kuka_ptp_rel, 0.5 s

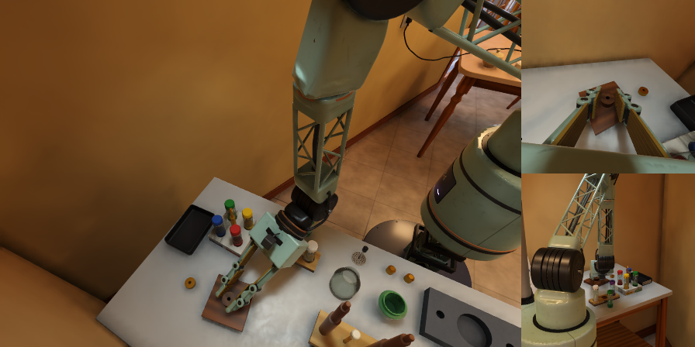R joints -40 61 125 155 59 -3, 588 633 51, 32 75 -58, 92 -39 0, 35. Torso joints 153. Camera 416 755 771, 32 -56 -76, -88 -47 -2

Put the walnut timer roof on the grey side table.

PTP_REL {A1 -0.04, A2 0.52, A3 -0.21, A4 0.12, A5 0.28, A6 -0.15}
GRIP(0.0)
